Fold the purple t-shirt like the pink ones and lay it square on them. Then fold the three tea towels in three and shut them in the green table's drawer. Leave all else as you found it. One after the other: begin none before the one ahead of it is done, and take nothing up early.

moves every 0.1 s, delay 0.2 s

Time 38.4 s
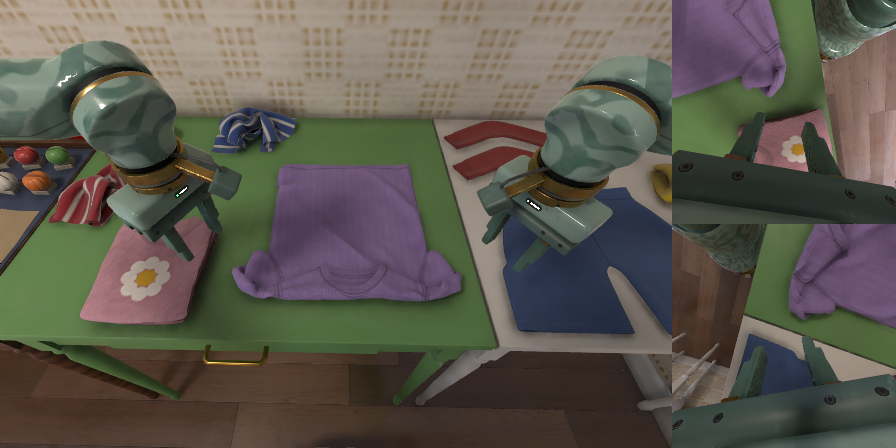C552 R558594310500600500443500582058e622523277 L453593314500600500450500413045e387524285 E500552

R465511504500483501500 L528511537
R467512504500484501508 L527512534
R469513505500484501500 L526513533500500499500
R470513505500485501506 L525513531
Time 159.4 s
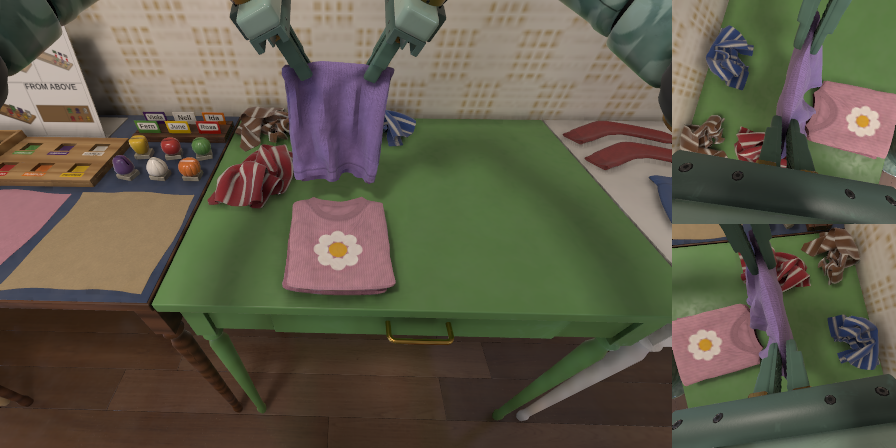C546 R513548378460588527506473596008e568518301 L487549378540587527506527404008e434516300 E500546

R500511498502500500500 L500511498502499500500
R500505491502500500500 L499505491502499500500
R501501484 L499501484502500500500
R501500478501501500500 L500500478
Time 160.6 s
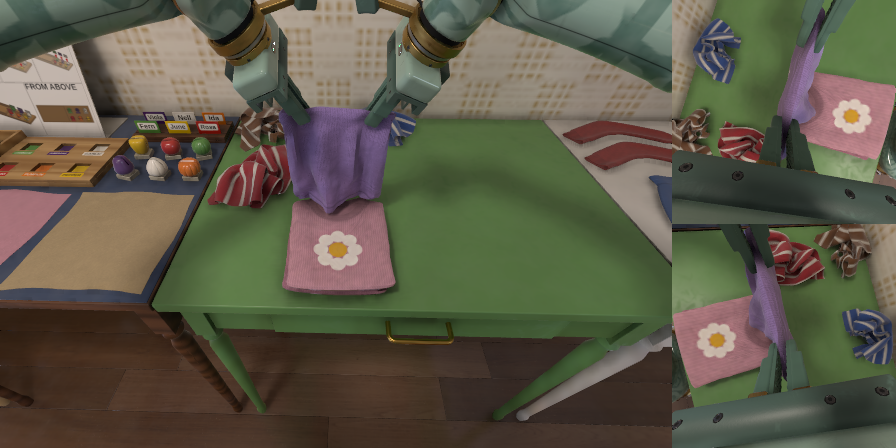C546 R513558362460585534508466594008e590524297 L487559363540585533507534406008e412519295 E500546

R500513484502500500500 L500513484
R500515485502500500500 L500515485502499500500
R500517485502501500500 L500517485502499500500
R499516486502501500500 L499517487502500500500
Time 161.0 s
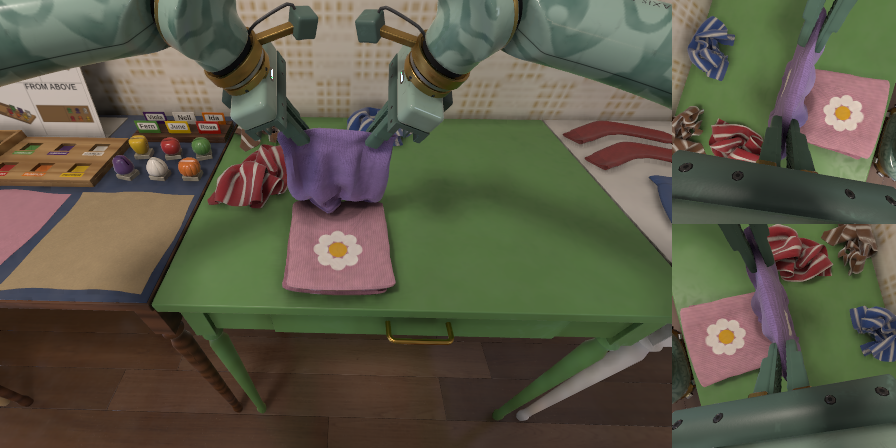C546 R513563354461584537508463593008e596527295 L487564354540584537508537407008e406521293 E500546

R500509492 L500510492
R500503497
L500500499
hold
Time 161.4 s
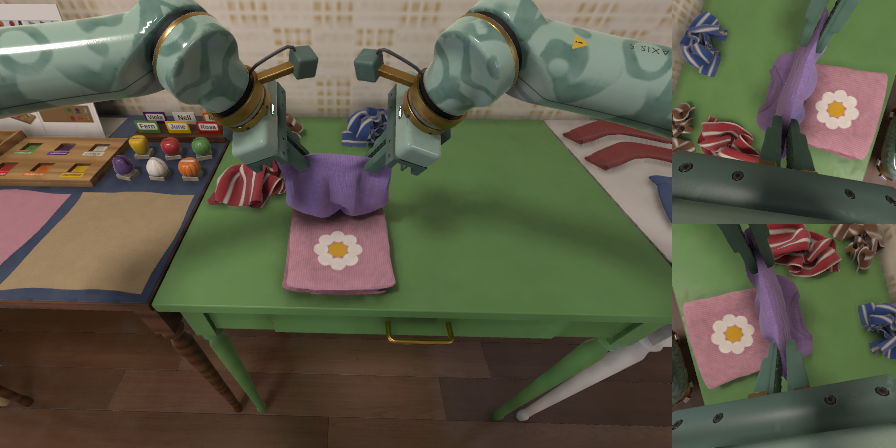C546 R513569348461583539509461592008e599530294 L487570349540583539508539408008e403524292 E500546

hold
L500499499
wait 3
L500499499501500500500
hold
hold
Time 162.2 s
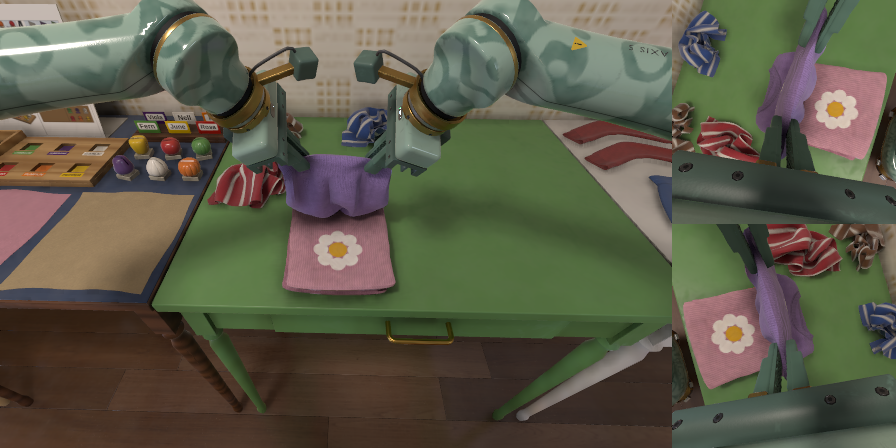C546 R513569348461583539509461592008e599530294 L487570349540583539508539408008e403524292 E500546

hold
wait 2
R500500499501500500500
hold
hold
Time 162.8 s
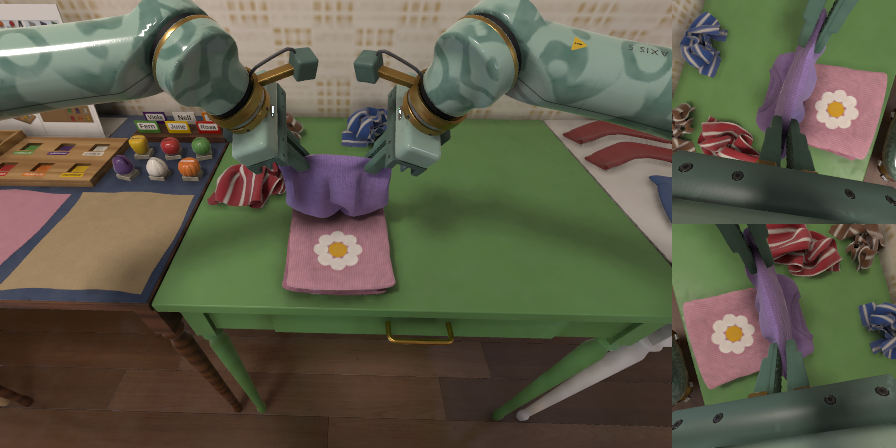C546 R513569348461583539509461592008e599530294 L487570349540583539508540409008e402524292 E500546

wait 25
R500505493501500500500 L500506494501499500500
R500512487502500500500 L500512488502499500500
R501515485502501500500 L499515485503499500500
R501514485502501500500 L499514485
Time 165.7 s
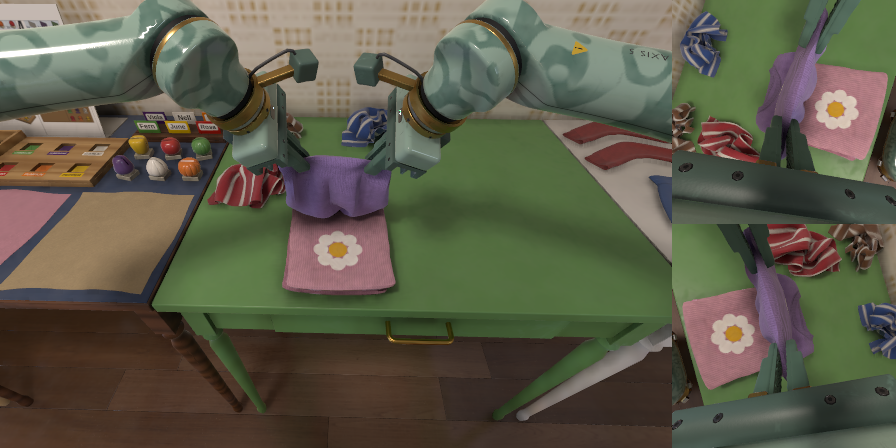C546 R513570347461583540509460591008e599531293 L487572348540583540509540409008e402525292 E500546

R500514485503500500500 L500514486502500500500
R500514486 L500514486502500500500
R500514486502501500500 L500514486502499500500
R499513487502501500500 L499513487503499500500
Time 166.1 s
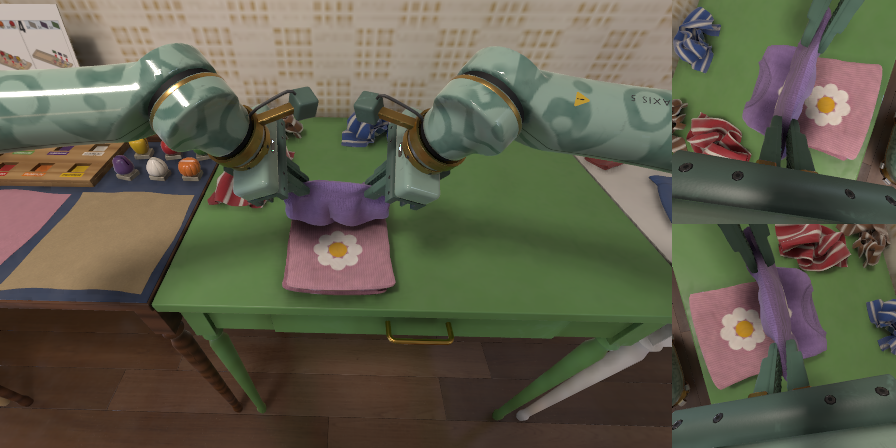C546 R513576342461582543509457590008e603534292 L487577342539581543509543410008e399528291 E500546

R500512487502500500500 L499513487
R500513487502500500500 L500513487502500500500
R500513487502501500500 L500513488502499500500
R500513487502501500500 L500513488502499500500
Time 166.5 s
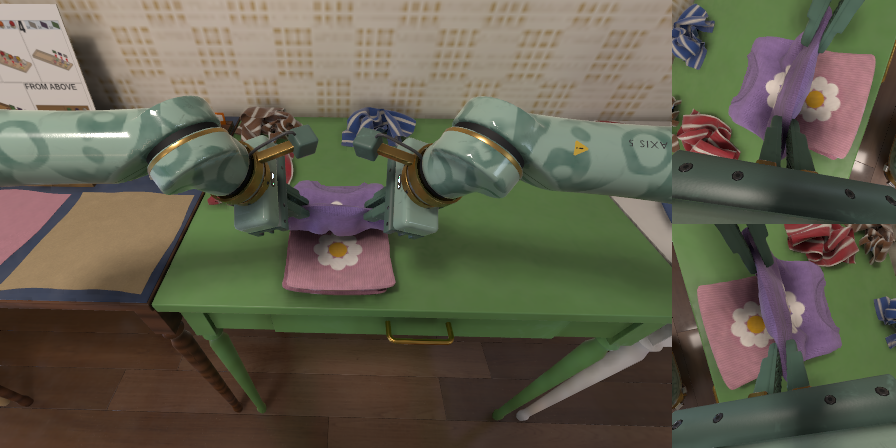C546 R513583335461580546510454588008e604538291 L487584336539580546510546412008e397531290 E500546

R500512488502500500500 L500512488502500500500
R500511488502500500500 L500512488502500500500
R500512488502500500500 L499512488502499500500
R500512488502501500500 L499512489502499500500
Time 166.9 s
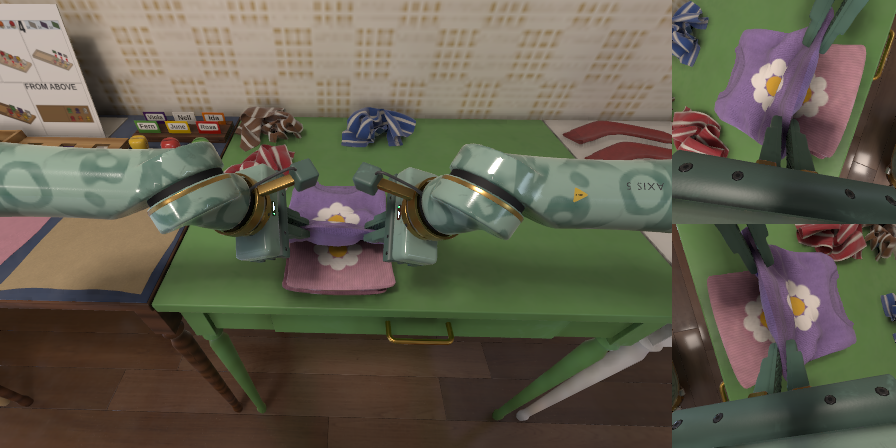C546 R513589330462578549511451587008e605541290 L487590331539578549510549413008e396534290 E500546

R500512488 L500512489502500500500
R500511489502500500500 L500511489502500500500
R500511490502500500500 L500511489
R500510489 L500511490501499500500
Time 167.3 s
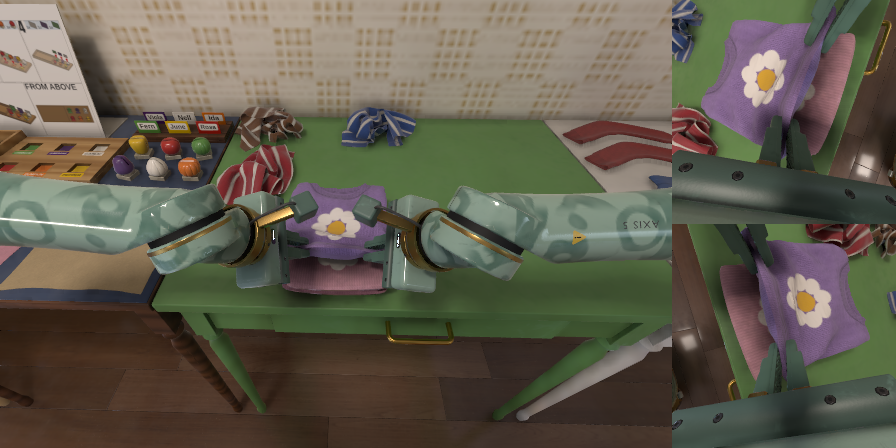C546 R513594325462577551511449585008e606545289 L487595326539577551511551415008e396538289 E500546

R500505493501500500500 L500506494
R500502497 L500502498501500500500
L500500499
hold
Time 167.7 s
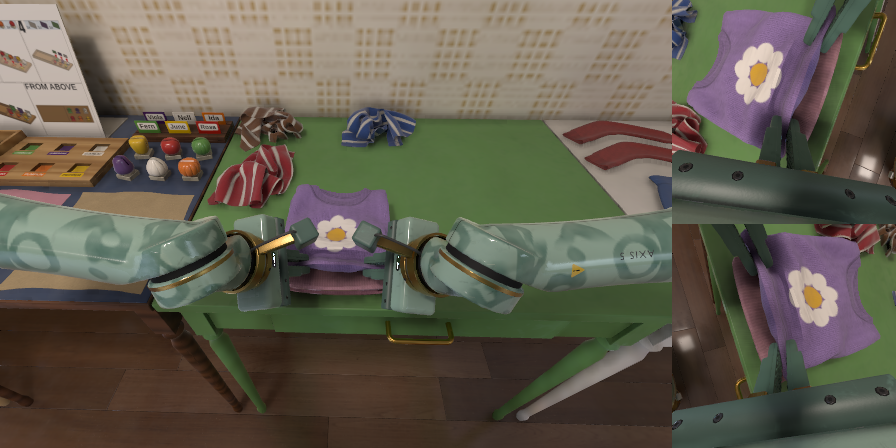C546 R513598321462576553511447584008e606548289 L487600322538576553512553416008e396542289 E500546

hold
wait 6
R500500495498500500500 L500500495498500500500
R500500491496500500503 L500500491496501500503e500494500
R500500492 L500499492
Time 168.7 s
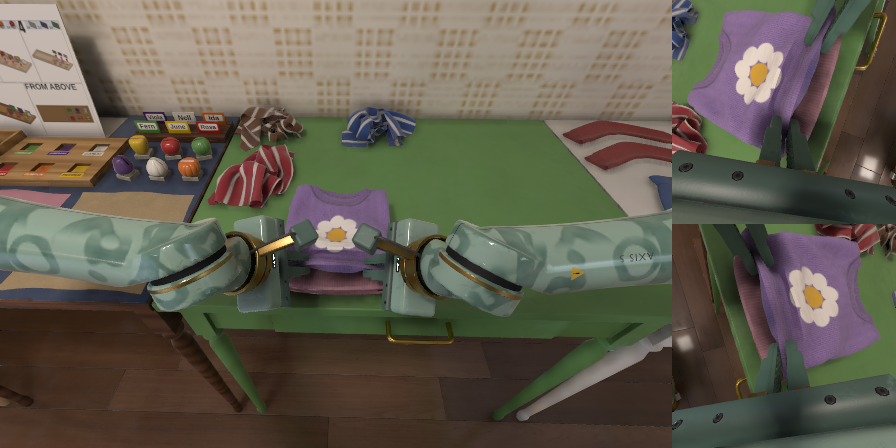C546 R513598321462576553511447584008e606548289 L487600322539575553511553416008e396542289 E500546

R500500496498499500516 L500499496498500500513
R500499498 L500499498
R501497497498500500500 L499498498498500500500
R502496492495499500500 L498497492496501500500
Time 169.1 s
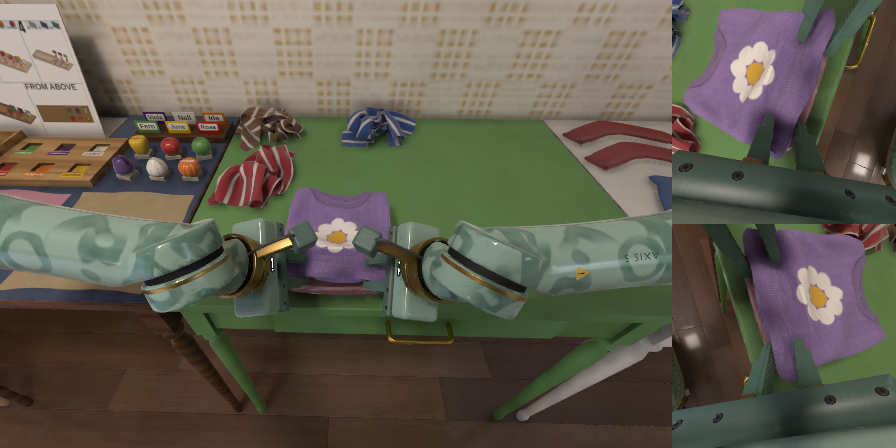C546 R513599319461578550511450586024e606548289 L487600319539578550511550414024e396540289 E500546

R504496487492498500504 L495496487493502501504
R507495485490498500500 L492495485489503501500
R510493486488498499500 L490493486487503501500
R513488490487497499500 L487488490487503501500
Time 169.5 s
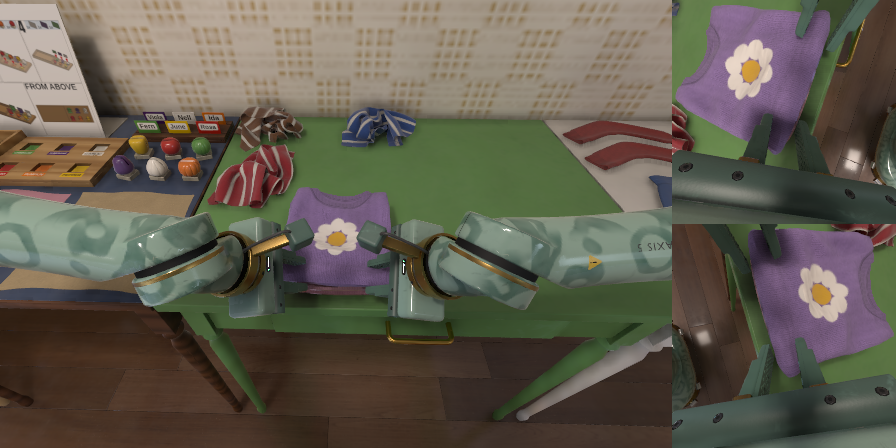C546 R514597315461581543509457590028e608546288 L486599316539581544509544411028e394539288 E500546

R514483495488497499500 L485483494488502502500
R516479497489498498500 L483479497489502503500
R517477499489499497503 L483476499489502503503
R517477504489498496500 L483477504490502503500
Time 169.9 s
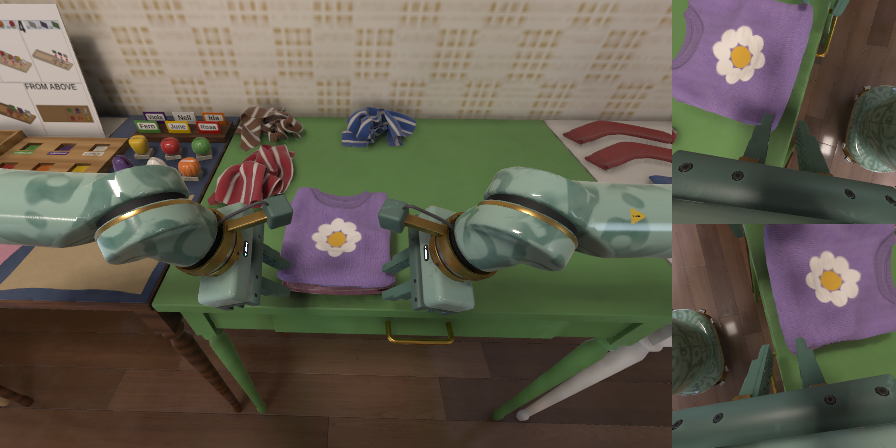C546 R519592311460588527506473596028e612542284 L481594312539588527506527404028e389533284 E500546

R516478510490498496500 L484479510491502504500
R515480519492499495500 L485481519491501505500
R515481528493499494503 L486480527492501506503
R515481536493499494500 L486480535493501506500
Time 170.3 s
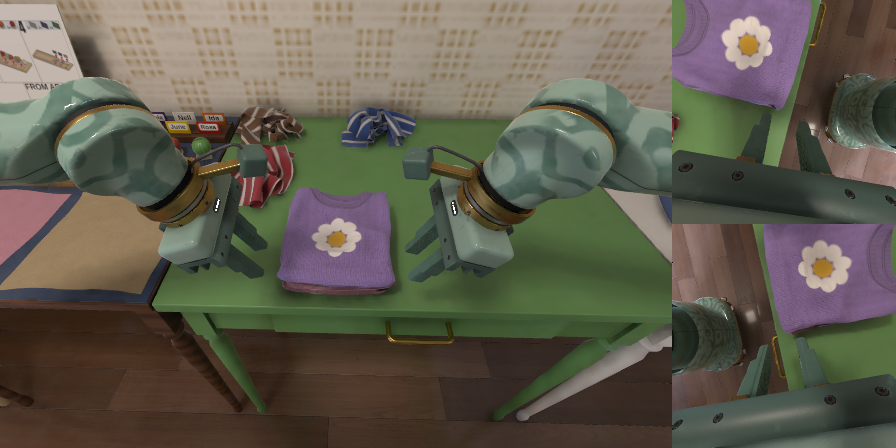C546 R526584313464592513503487599031e614534283 L474585313536592514502514401031e387527281 E500546

R513482538494499494500 L487482536494501506500
R508489524496500496500 L492489523
R503496508
L500500499500500501500
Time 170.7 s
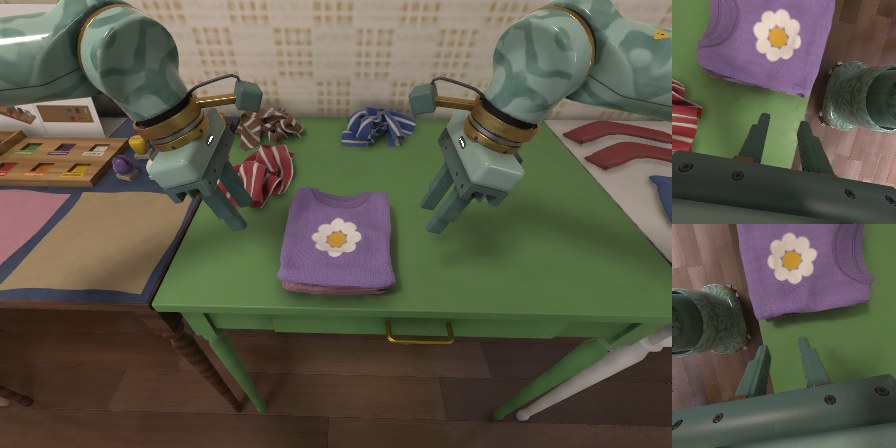C546 R533574328473596501500499600034e608527287 L467576328528596501500501400034e393521285 E500546

hold
R500500500501500500500 L500500500
hold
hold
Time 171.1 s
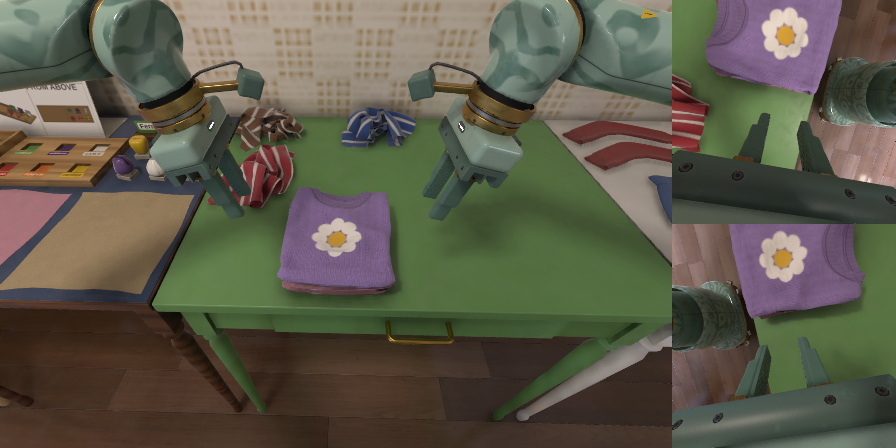C546 R534573330474597500500501600034e607526288 L466575330526597500499500400034e395520286 E500546

R500496502502493499500 L496496501504506501500
R500493505505487498500 L492492504507512502500
R500492507506485497500 L490490505508514503500
R500493509506485497500 L490490506508515503500
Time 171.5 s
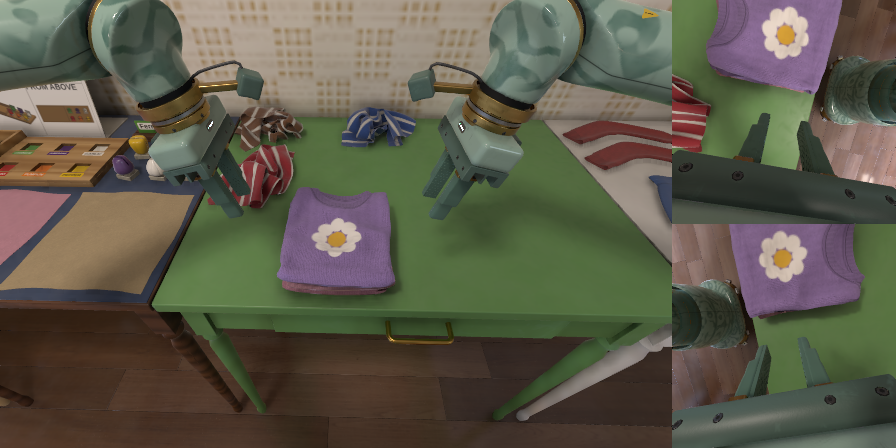C546 R534573331474597500496499600034e606526288 L466574331525597501496502400034e394520286 E500546

R500493512506485497500 L491492506507515503500
R500493514506486497500 L491492507507515504500
R500493515506486497500 L491492507507514504500
R500493517507486496500 L491492507506514504500
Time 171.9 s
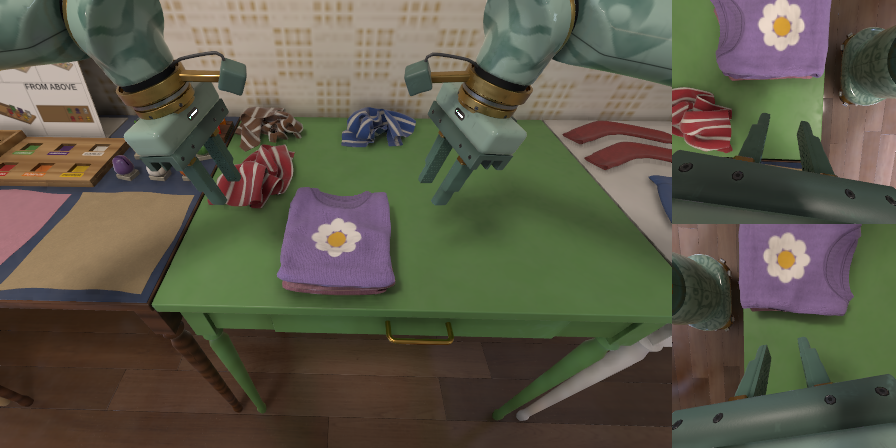C546 R534570335478598504473490596034e603522289 L461571333522597507473513404034e393517284 E500546

R500494518507486496500 L490494508505514505500e503490498
R500495519506486496500 L491495509505514505500
R501496520506486495500 L492495509505513505500
R500497521507486495500 L491496509505513505500
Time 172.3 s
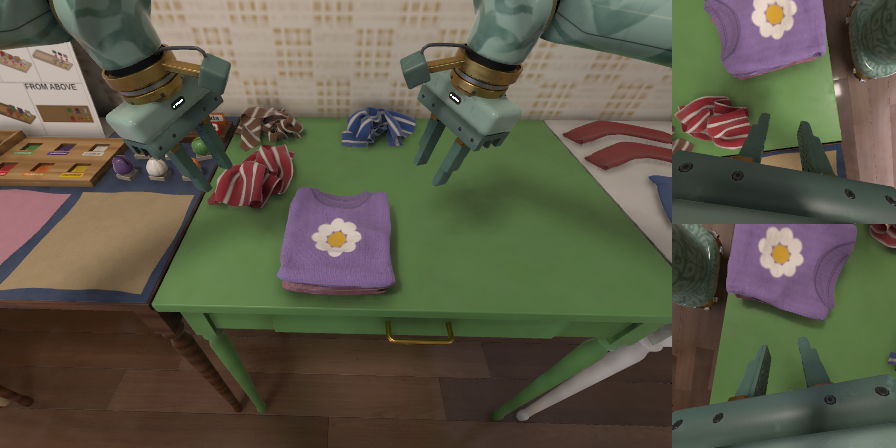C546 R533567342482598509453484586034e599519291 L457568337518598511452518414034e394514283 E500546

R499497522507487495500 L491497509504514505500
R499497524507487495500 L491498510503514505500
R497497528507487495500 L491498511503513506500
R495498531507488494500 L491497511503513506500
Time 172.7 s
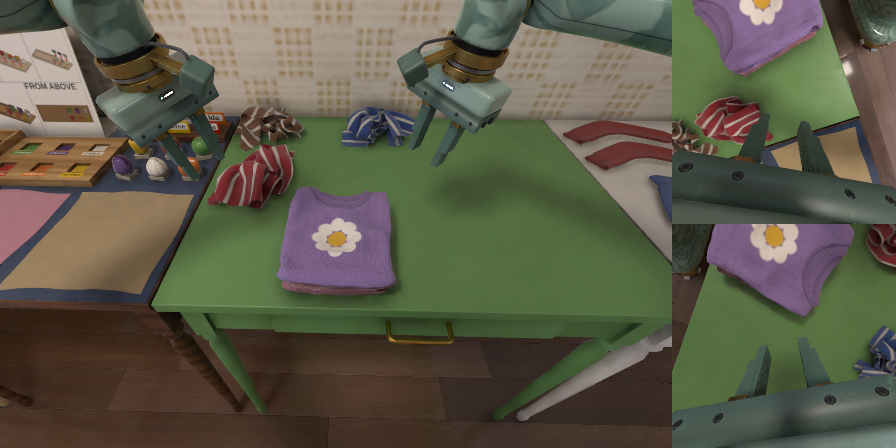C546 R533566352487598515434480573034e593517294 L453566341513598514434520427034e394511282 E500546

R494498533508488493500 L491497512503513506500
R492498535508487493500 L491498513502513505500
R492499539508487493500 L492499514502512506500
R491499540508489493500 L492499514502512506500
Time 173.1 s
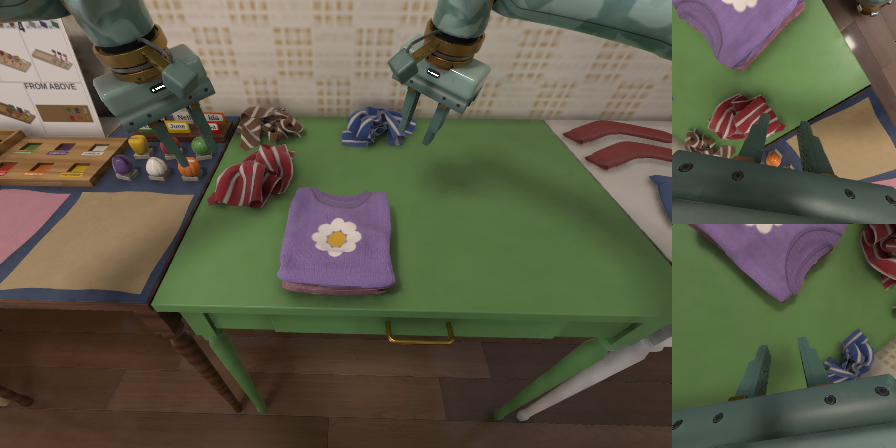C546 R532565365492597523420480556034e583516297 L449565346508598516419516444034e397510283 E500546

R492499535507491494500 L493498512501510505500
R493499529506492494500 L494499509501508504500
R494499527506493495500 L495499508501507504500
R496500520505495496500 L496499506501505503500
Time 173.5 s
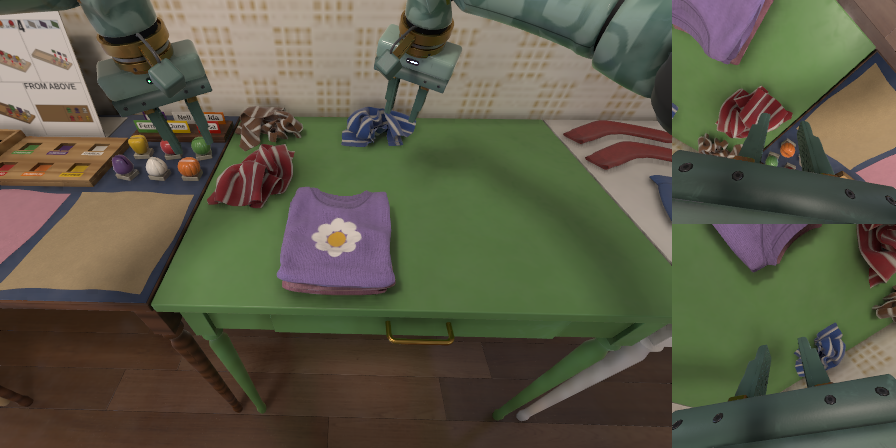C546 R528565382497595532410484539034e565519301 L445565352503599517409510459034e400509285 E500546

R498500509 L499499503
L501499500500501500500
R500499499
hold
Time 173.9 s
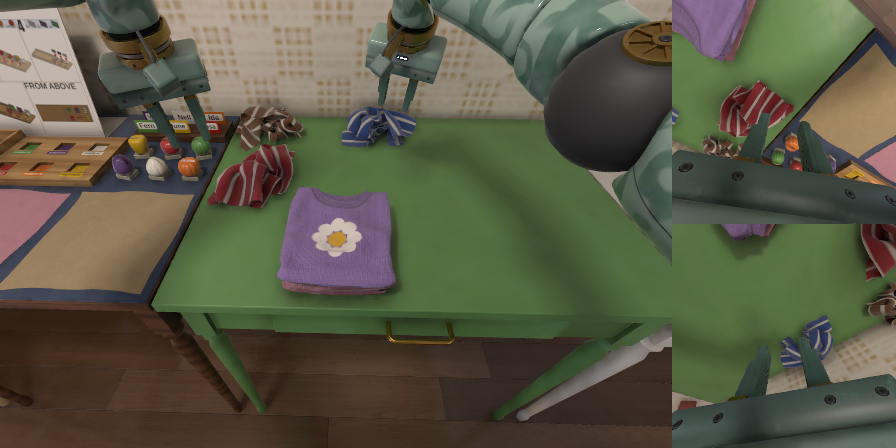C546 R526565390500593537406488531034e550523301 L444565355500598518406506466034e402509286 E500546

hold
R503499488497500500500 L496513504499500500500
R507499475494500500500 L493526509498500500497
R510499470493500501500 L492531512497500500500
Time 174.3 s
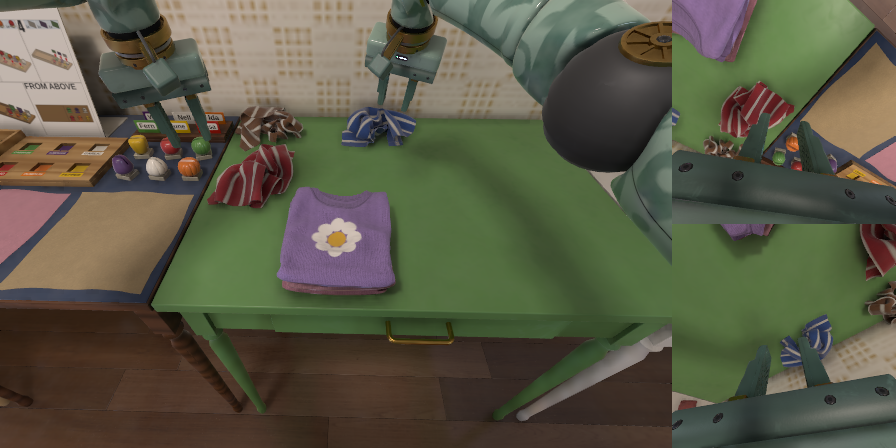C546 R526565390500593538406487532034e550523301 L444565355501598517406506467034e402509286 E500546

R510500470493500501500 L492530512497500500500
R509500469492501500500 L491530511498500500500
R508499470492500500500 L492530511498500500500
R508499469492500500500 L492531511498499500500
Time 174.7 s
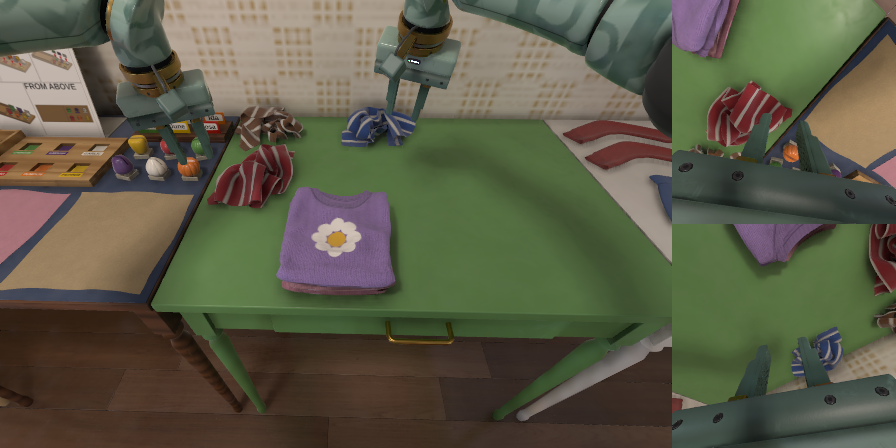C546 R530565379500596529406490533034e567517300 L440578360501599513406505467031e404516290 E500546

R509499471493500500500 L493528511498500500500
R506500482 L496516506
R502499493498500500500
R499499498
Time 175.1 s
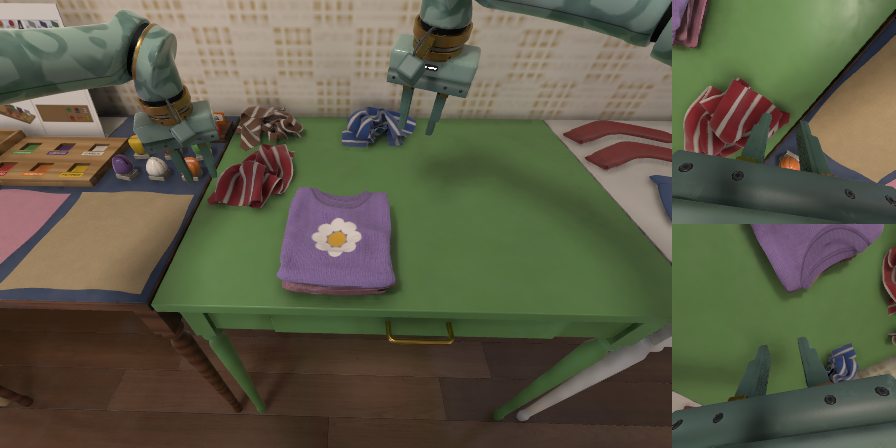C546 R533565366500598519406493534034e577514298 L437591365501600509406504466031e407524294 E500546

hold
L500500500
hold
L506505503503502501497
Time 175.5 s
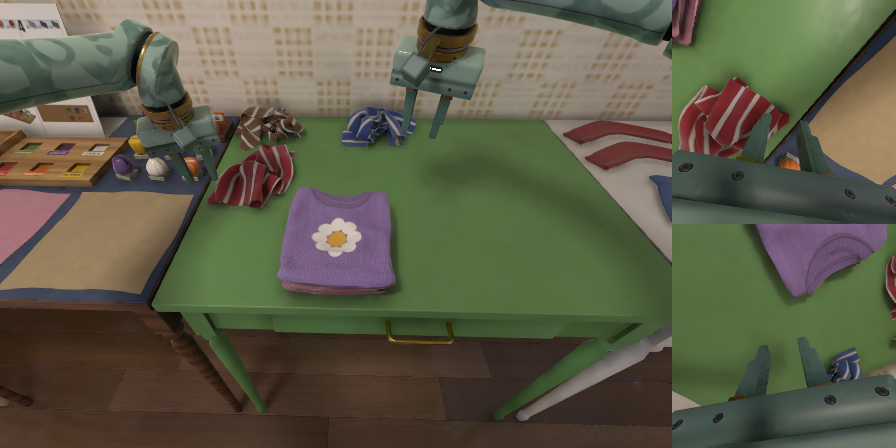C546 R534565365500598518406494534034e578514298 L436592365501600509406504467031e408525295 E500546

L517514511508508501500
L522520515510511502500
L518521513510510502500
L513520510508509502500
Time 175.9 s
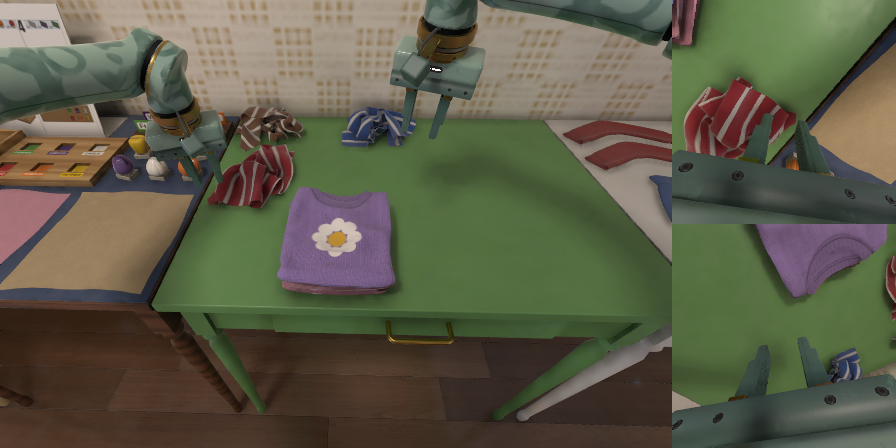C546 R534565365500598517406494534034e578514298 L440595368500599515404504472028e409527296 E500546

L508518507506508502500
L504517505504507501500
L502515503502505501500
L501513501501503501500
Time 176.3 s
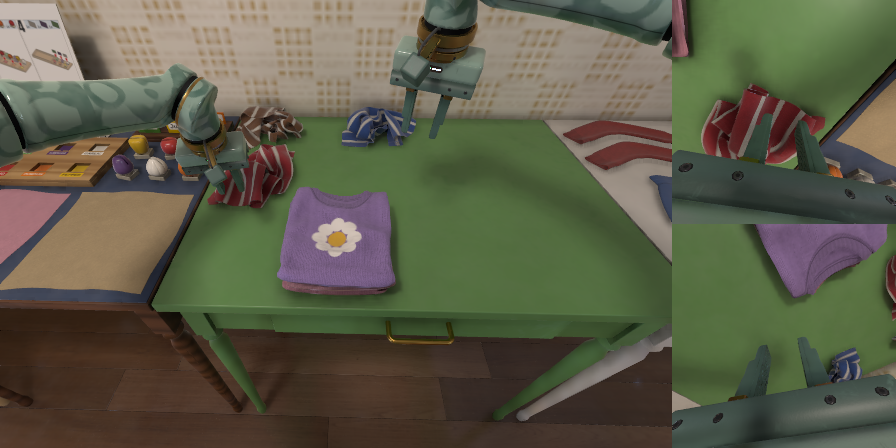C546 R534565365500598517406494534034e578514298 L446604373500597526401503487028e412532298 E500546

L501510500
L500509500
L500507500
L500505499
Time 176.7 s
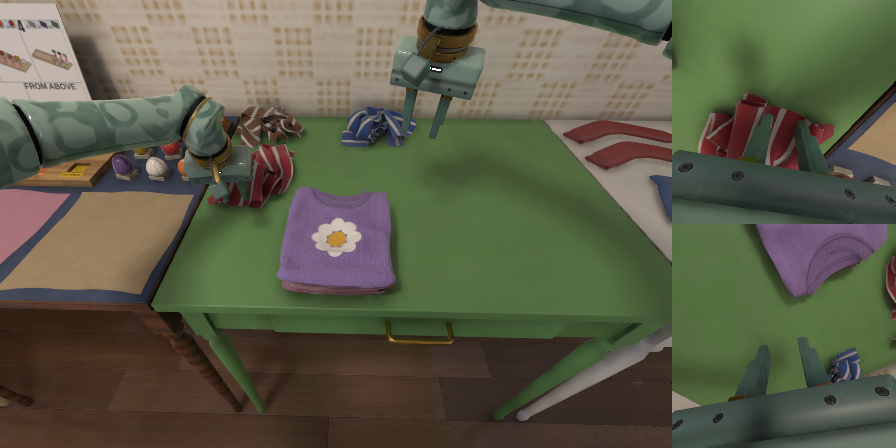C546 R534565365500598517406494534034e578514298 L446611373500596527400502492028e413536298 E500546

L500502499
hold
hold
hold
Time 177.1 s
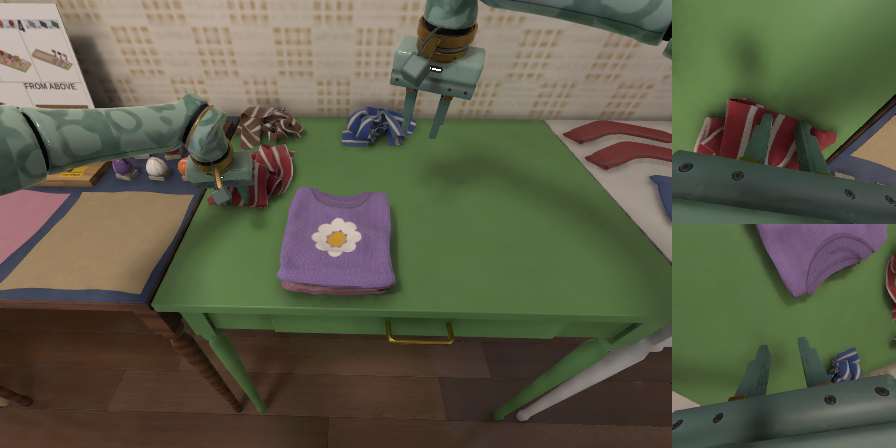C546 R534565365500598517406494534034e578514298 L446613374500596528400502492028e413537298 E500546

hold
L500501499
L500501499500500500492
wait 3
L500501500500500500493
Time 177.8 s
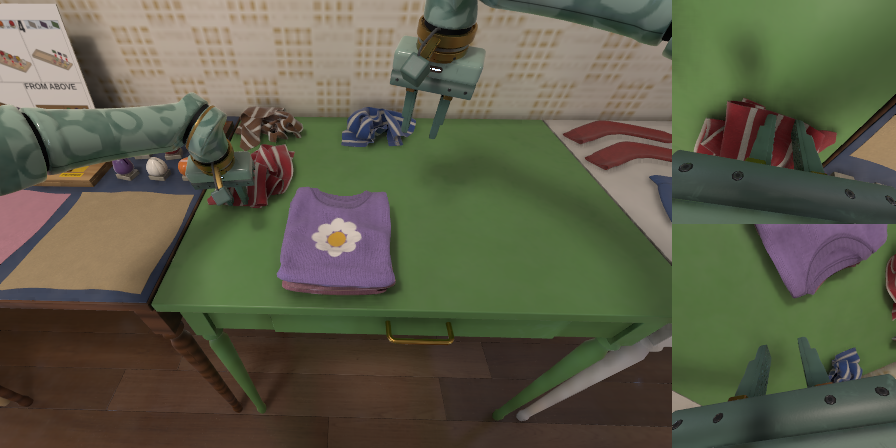C546 R534565365500598517406494534034e578514298 L446613374500596528400502492020e413537298 E500546

hold
hold
hold
L500501499500500500495
hold
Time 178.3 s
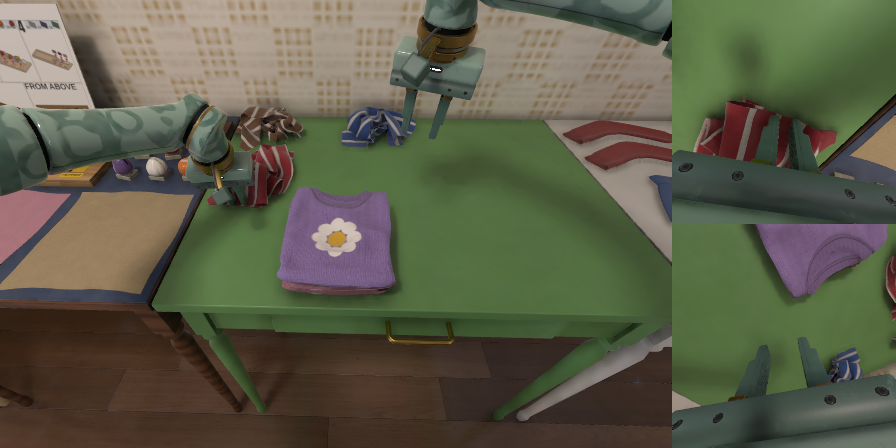C546 R534565365500598517406494534034e578514298 L446613374500596528400502492013e413537298 E500546

hold
L500501500500500499495
hold
L500501500500500500500
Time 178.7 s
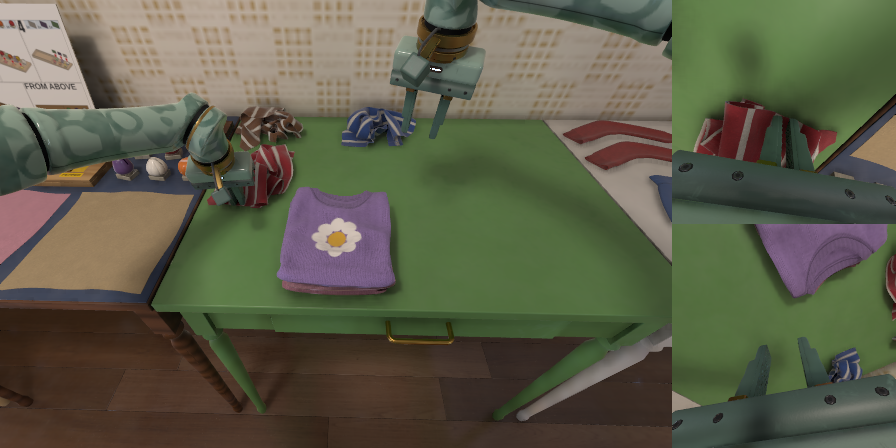C546 R534565365500598517406494534034e578514298 L446613374500596528400502492000e413537298 E500546

hold
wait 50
L500491499500500500514
L500482499500500500533
L499481501501500500500
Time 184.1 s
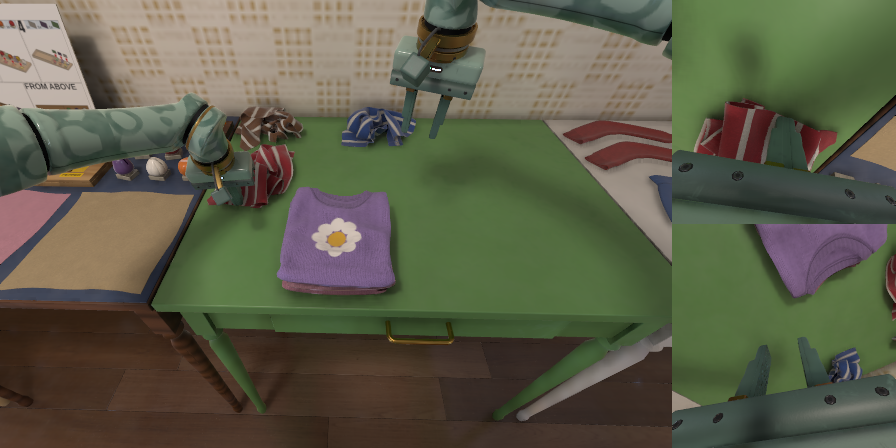C546 R534565365500598517406494534034e578514298 L446613374500596528400503492000e413537298 E500546

L498485503502500500511
L498490505503500500500
L499494506
L499505506501500500500
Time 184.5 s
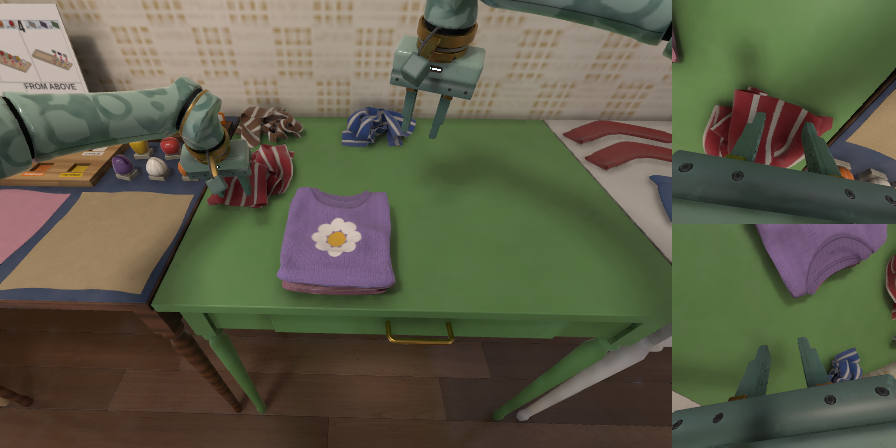C546 R534565365500598517406494534034e578514298 L446606374500596529400503492044e412534298 E500546

L500514506
L500516503
L500514501
L500510500
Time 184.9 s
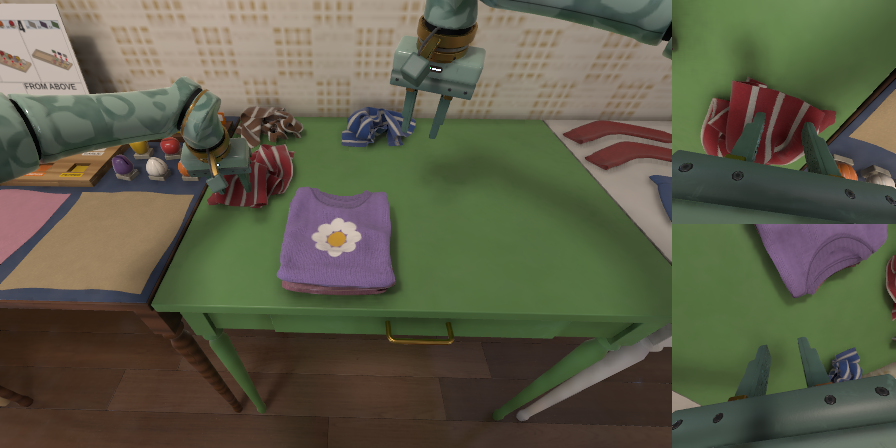C546 R534565365500598517406494534034e578514298 L446608377500595531400503492044e413536298 E500546

L500507499
hold
L500504499
R500500500
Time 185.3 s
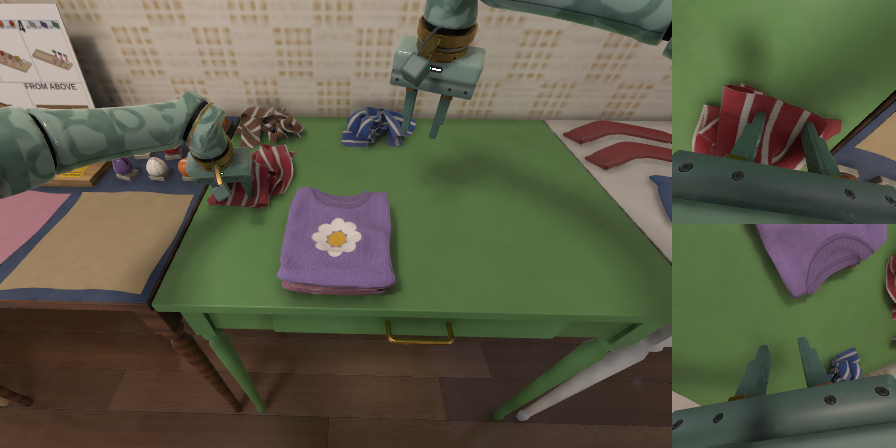C546 R534564365500598518406494534034e578514298 L446613378500595531400503492044e414538299 E500546

hold
L501504499500500499494
hold
hold
hold
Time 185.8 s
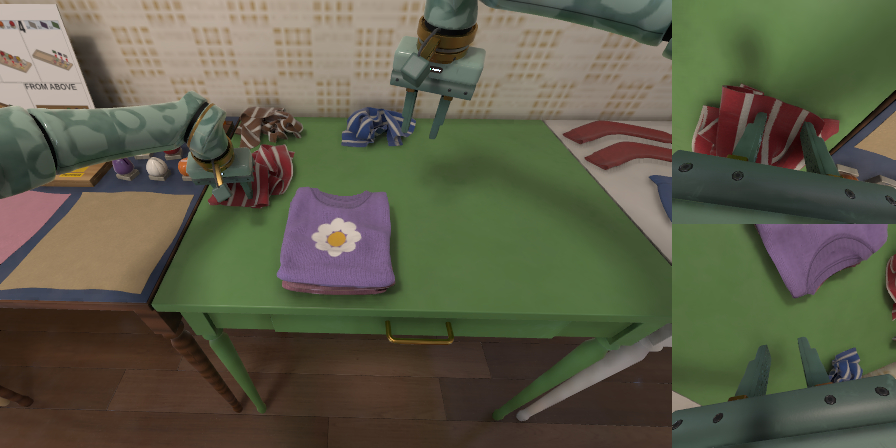C546 R534565365500598518406494534034e578514298 L445613378499595531400502492042e414538299 E500546

L500504499499500499494
hold
hold
hold
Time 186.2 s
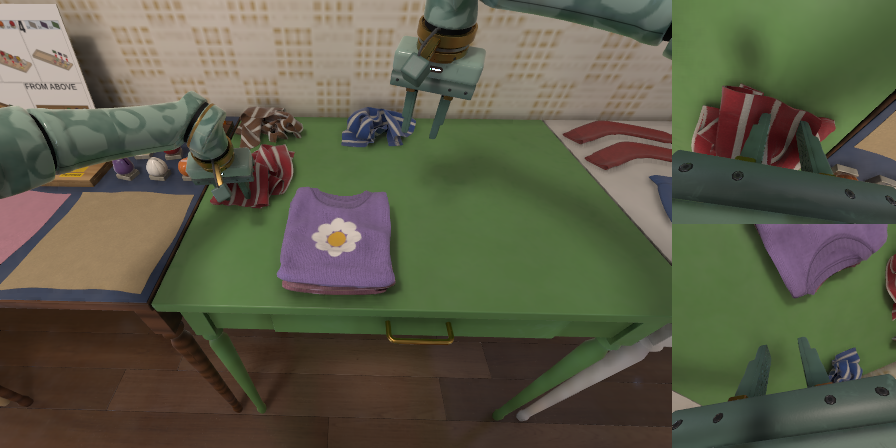C546 R534565365500598518406494534034e578514298 L445613378499595531400502492032e414538299 E500546

L501503499500500499495
hold
L501503499500500499494
hold
L501503499499500499494
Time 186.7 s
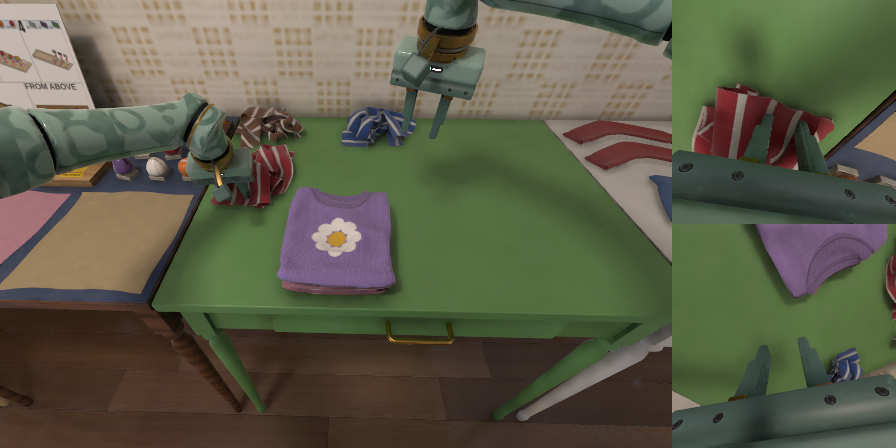C546 R534565365500598518406494534034e578514298 L445613377500595531400502492028e414538299 E500546

hold
L501503500500500499495
hold
L500503499500500500497
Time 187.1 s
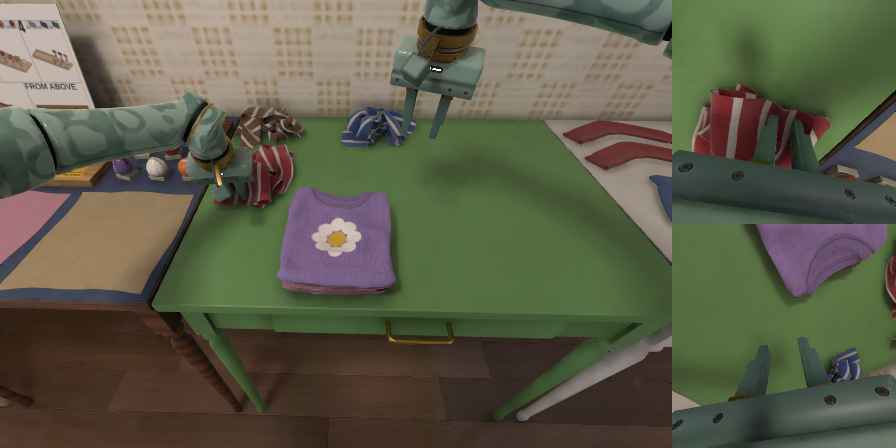C546 R534565365500598518406494534034e578514298 L446613377500595531400502492016e414538299 E500546

hold
L500503499499500499494
hold
L501503499500500500500
